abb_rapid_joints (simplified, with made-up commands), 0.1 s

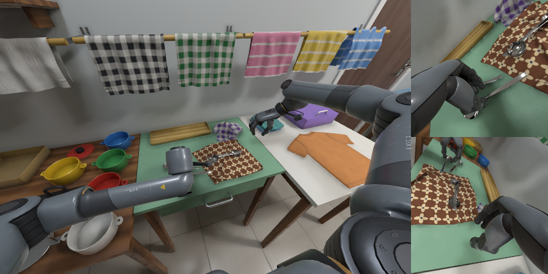R joints 85 85 -101 68 153 -64 -80, 585 -452 879, 2 6 -100, 48 87 7, 30, tips 16 24 124, 26 70 125, 6 70 124, -13 40 67. L joints 61 34 -76 115 28 -85 87, 510 -62 817, 1 0 -100, -99 12 -1, 18, tips 17 -29 123, 25 -64 124, 6 -64 124, -13 -40 67. Torso joints 555. Base. Head -17 40. Camera 131 -26 1320, 73 -23 -64, -30 -95 0
T_ROB_R: MoveAbsJ [85.5,84.7,-100.7,68.2,153.3,-63.8,-79.8], v10, fine, tool0;
T_ROB_R: g_MoveTo 29.9;
T_ROB_R: Set_thumb [16.4,23.8,123.5];
T_ROB_R: Set_index [25.6,70.3,124.6];
T_ROB_R: Set_middle [5.6,70.1,124.5];
T_ROB_R: Set_ring [-13.1,40.1,66.9];
T_ROB_L: MoveAbsJ [61.1,33.8,-76.5,114.8,28.3,-84.9,86.9], v10, fine, tool0;
T_ROB_L: g_MoveTo 18.2;
T_ROB_L: Set_thumb [16.7,-29.4,123.4];
T_ROB_L: Set_index [25.1,-64.4,124.2];
T_ROB_L: Set_middle [5.6,-63.8,124.2];
T_ROB_L: Set_ring [-13.1,-40.2,66.5];
Set_torso [555.1];
Set_base [0.0,0.0,0.0];
Set_head [-17.3,40.0];

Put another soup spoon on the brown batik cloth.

T_ROB_R: g_MoveTo 29.8;
T_ROB_R: Set_thumb [16.5,24.3,123.6];
T_ROB_R: Set_index [25.6,70.4,124.6];
T_ROB_R: Set_middle [5.6,70.2,124.4];
T_ROB_R: Set_ring [-13.3,40.1,67.0];
T_ROB_L: MoveAbsJ [60.3,33.3,-77.4,114.2,27.1,-84.6,87.5], v80, fine, tool0;
T_ROB_L: g_MoveTo 18.3;
T_ROB_L: Set_thumb [16.8,-29.2,123.5];
T_ROB_L: Set_index [25.5,-64.4,124.2];
T_ROB_L: Set_middle [5.6,-63.9,124.2];
T_ROB_L: Set_ring [-13.3,-40.0,66.2];
